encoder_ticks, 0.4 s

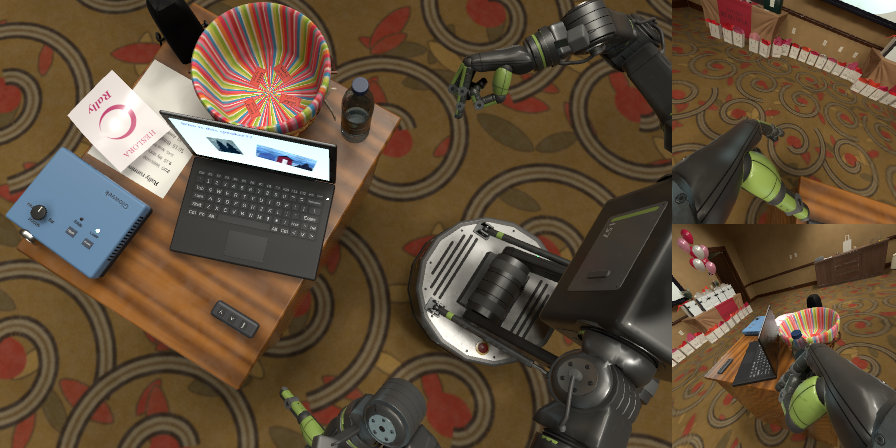R joints 50 45 -27 127 -107 69 -104, 434 -69 255, -7 81 -58, 100 9 0, 0, tips 21 45 80, 17 48 124, 6 43 74, -10 40 67, -22 38 60. L joints 32 98 -17 124 -124 104 -16, 385 541 249, 71 24 -66, 50 -83 23, 96, tips 15 12 123, 23 -106 124, 6 -106 125, -10 -40 67, -21 -39 60. Torso joints 332. Camera 436 320 970, 9 -14 -99, -83 -56 0
2620,2562,1740,3491,830,2835,870,0,21,45,80,17,48,124,6,43,74,-10,40,67,-22,38,60,2408,3168,1859,3460,635,3226,1871,96,15,12,123,23,-106,124,6,-106,125,-10,-40,67,-21,-39,60,332

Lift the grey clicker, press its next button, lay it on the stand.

2614,2563,1739,3492,828,2831,868,0,21,45,80,17,48,125,6,43,75,-10,40,66,-22,38,60,2504,3026,1672,3360,545,3168,1774,96,15,12,123,23,-106,124,5,-106,125,-10,-40,66,-21,-39,60,335
